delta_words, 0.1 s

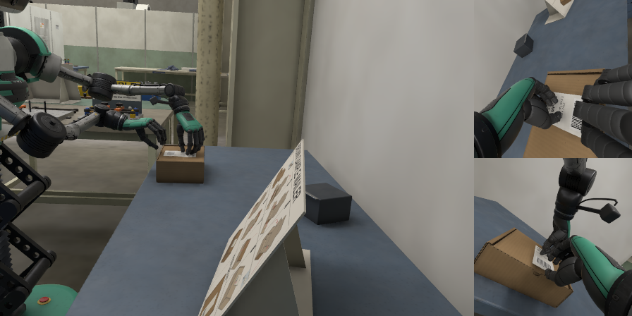R -263 320 1351, 60 80 1, 80 -60 4, 16, tips 15 31 124, 21 62 125, 4 62 125, -12 63 121, -27 65 109. L -165 339 1353, -4 100 6, -70 -7 71, 19, tips 15 -29 124, 21 -62 125, 4 -64 125, -13 -65 121, -28 -67 110. Base. Camera 1232, 1 26 97, 100 -6 0

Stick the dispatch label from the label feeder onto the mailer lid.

R left 1 up 8 near 24 ccw 2 tipleft 2 open 1t500500500i500499500r500500500 L left 2 down 9 away 3 tipaway 1 tipleft 1 open 8t500500500i501487502m500495503r500499500l500500500 B500500500
